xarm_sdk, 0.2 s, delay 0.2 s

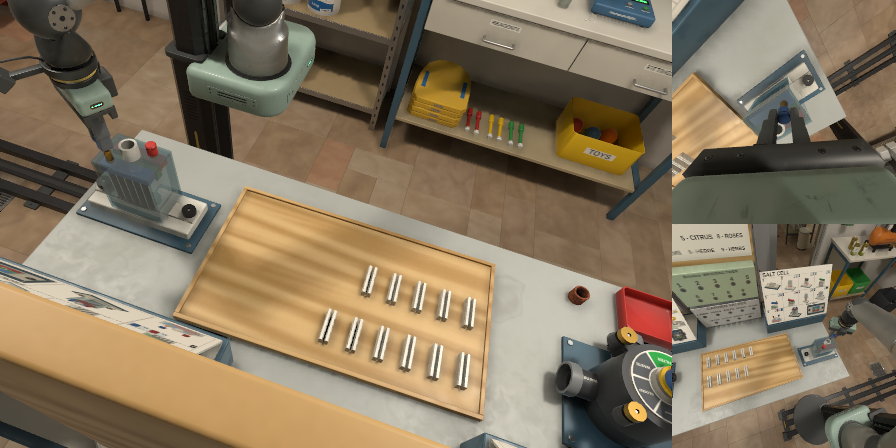R -38 -480 209, 0 0 -100, -86 51 0, 18. Base. Camera 421 -898 757, -6 59 -81, 95 28 13
arm.set_servo_cartesian([-38.4, -479.8, 208.8, -179.9, -0.3, -120.9])
arm.set_gripper_position(137)
base.move(0.0, 0.0, 0.0)

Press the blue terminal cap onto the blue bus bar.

arm.set_servo_cartesian([-37.7, -479.3, 199.9, -179.9, -0.2, -121.0])
arm.set_gripper_position(0)
base.move(0.1, 0.0, 0.0)
